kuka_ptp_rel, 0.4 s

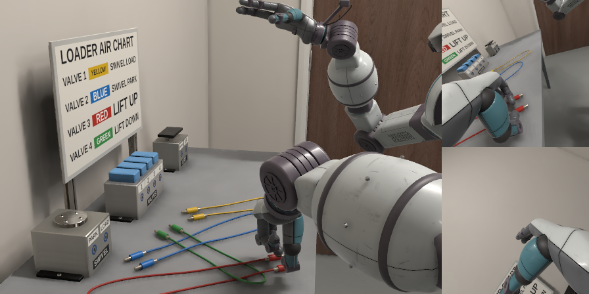R joints 72 57 3 140 30 -59 126, 652 -286 450, 71 70 13, 66 -71 23, 119, tips 21 -14 152, 30 130 154, 6 130 155. L joints 133 85 -96 131 -74 54 164, 533 265 23, -7 -6 -100, -51 86 -2, 7, tips 24 -39 133, 26 -78 135, 9 -54 92. Torso joints 275. Camera 485 1062 488, 19 -94 -30, -98 -20 0

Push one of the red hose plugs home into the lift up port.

L: PTP_REL {A1 -1.80, A2 0.61, A3 -0.68, A4 0.15, A5 -1.37, A6 -1.55, A7 -0.71}
L: GRIP(6.2)
L: SET_thumb({thumb_x 0.1, thumb_y -0.4, thumb_z 0.7})
L: SET_index({index_x 0.0, index_y 0.5, index_z 0.7})
L: SET_middle({middle_x 0.9, middle_y 0.0, middle_z 0.0})
